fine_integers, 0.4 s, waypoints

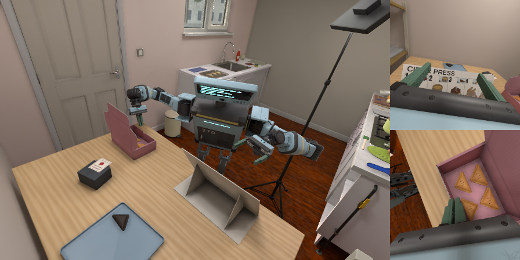R 244 -499 144, 25 35 -90, 80 -59 -1, 4. L 522 191 332, 79 -61 -7, -61 -79 4, 110. Base. Camera 1227 120 850, -82 -20 -54, -29 95 10
24380,-49926,14359,-25731,-12970,-5764,360,52213,19077,33241,19160,-6052,17562,11000,0,0,0

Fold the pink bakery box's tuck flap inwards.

24362,-49917,14359,-25728,-12975,-5761,680,52135,19106,33239,19169,-6049,17563,11000,-3796,-6742,-935
